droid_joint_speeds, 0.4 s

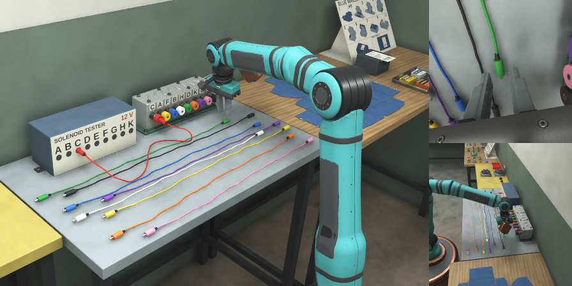R joints 30 8 96 -10 73 73, 640 -373 54, -3 -17 -99, 98 -19 1, 23. Camera -126 1131 865, 41 -77 -49, -86 -50 6

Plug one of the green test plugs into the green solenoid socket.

[0.01, 0.00, 0.00, 0.00, 0.00, 0.01, 0.80]
